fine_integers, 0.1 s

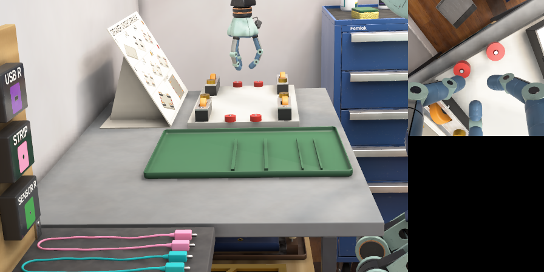R 512 -336 851, 1 -1 -100, -58 82 -1, 32, tips 0 -24 146, 21 12 146, -21 12 146. Base. Camera 217 1754 1238, 19 -94 -28, -98 -19 -4
51236,-33587,85084,-9487,29881,-135,3247,0,-2390,14561,2142,1207,14573,-2130,1153,14590,0,0,0

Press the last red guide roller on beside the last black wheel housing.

46741,-30848,88150,-9494,29907,-91,5857,0,-3750,14664,3298,1882,14661,-3254,1909,14676,-8,-14,0
